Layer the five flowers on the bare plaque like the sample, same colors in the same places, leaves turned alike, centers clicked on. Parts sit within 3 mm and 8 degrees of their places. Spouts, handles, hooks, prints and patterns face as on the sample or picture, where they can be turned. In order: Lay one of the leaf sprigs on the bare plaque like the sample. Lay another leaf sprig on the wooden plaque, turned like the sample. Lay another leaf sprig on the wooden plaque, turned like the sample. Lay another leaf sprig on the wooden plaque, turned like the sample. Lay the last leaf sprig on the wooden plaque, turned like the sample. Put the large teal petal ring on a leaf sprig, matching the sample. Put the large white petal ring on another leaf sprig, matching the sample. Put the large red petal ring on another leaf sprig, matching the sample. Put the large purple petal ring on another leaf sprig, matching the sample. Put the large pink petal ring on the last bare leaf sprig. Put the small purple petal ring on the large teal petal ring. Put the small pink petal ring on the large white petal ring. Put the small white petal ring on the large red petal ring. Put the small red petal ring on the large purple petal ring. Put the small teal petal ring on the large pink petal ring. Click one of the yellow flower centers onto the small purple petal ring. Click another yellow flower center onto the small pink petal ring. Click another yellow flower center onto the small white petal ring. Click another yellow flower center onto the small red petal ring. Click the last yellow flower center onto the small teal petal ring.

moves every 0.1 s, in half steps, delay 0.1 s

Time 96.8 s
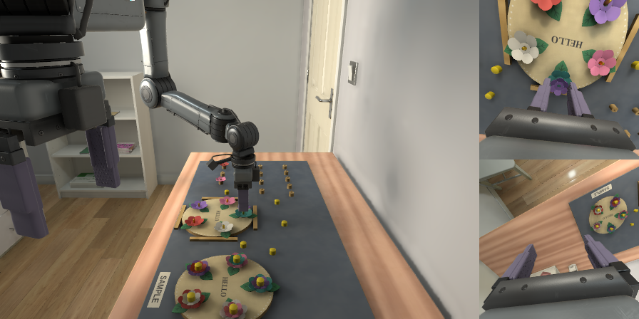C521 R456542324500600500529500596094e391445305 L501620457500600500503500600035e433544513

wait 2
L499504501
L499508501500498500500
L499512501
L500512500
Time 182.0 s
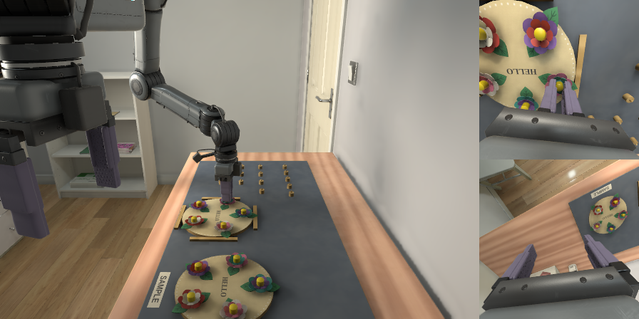C521 R456542324500600500529500596094e391445305 L488624476500600500520500598016e420540527

hold
L493524504
hold
L493522504
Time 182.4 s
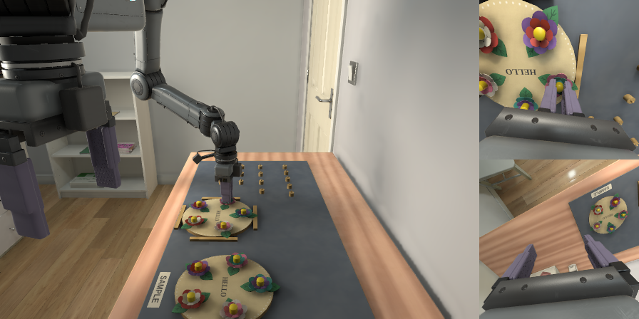C521 R456542324500600500529500596094e391445305 L488625476501600500520500598015e421540528

L494516503
L494510503
L497504503
L499500501501500501510
L500498500
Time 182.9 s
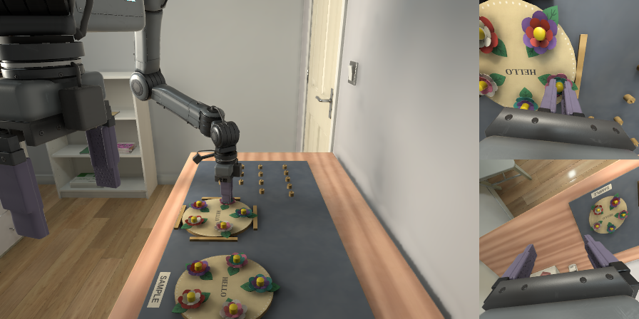C521 R456542324500600500529500596094e391445305 L488625476500600500520500598015e420540528

L500498500500500500500
hold
hold
L500496500
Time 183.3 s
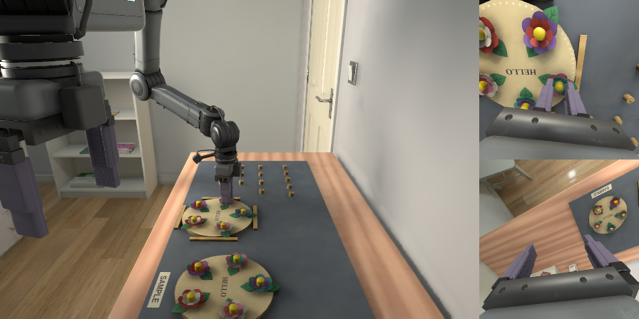C521 R456542324500600500529500596094e391445305 L488624476500600500520500598025e420540528

L500490500
L500482500
L501476501
L504468510
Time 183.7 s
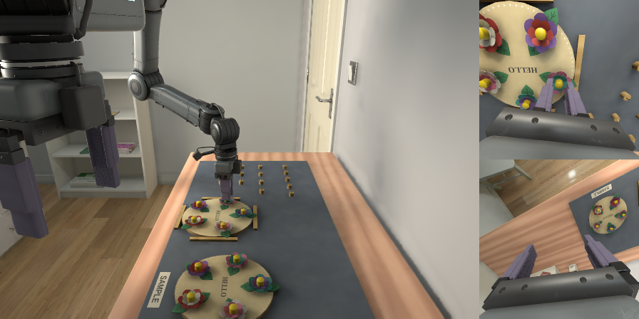C521 R456542324500600500529500596094e391445305 L488622476500600500520500598025e419540527

L508464517
L506478516
Le482498486
L500500503
